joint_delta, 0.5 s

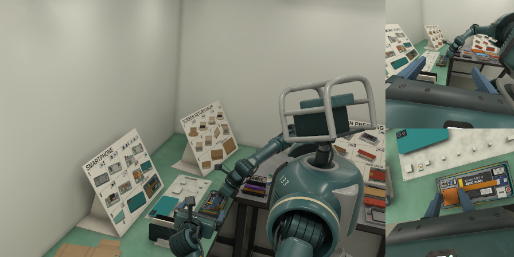R joints 73 75 -97 134 -138 62 73, 401 -269 47, 50 4 -86, 0 -100 -4, 41. L joints 11 31 4 128 -69 76 -47, 346 109 255, 5 -99 -10, -99 -4 -10, 110. Torso joints 379. Base. Camera 67 1150 936, 28 -89 -36, -94 -32 6

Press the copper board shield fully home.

R544436522422690587403500 B500500500
